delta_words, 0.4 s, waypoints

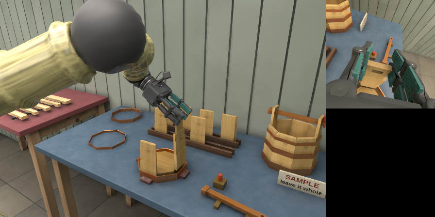R 52 317 737, 69 56 -46, -55 0 -83, 40. Camera 563, -1 37 93, 100 3 0

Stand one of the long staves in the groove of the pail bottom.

R down 10 away 1 close 39
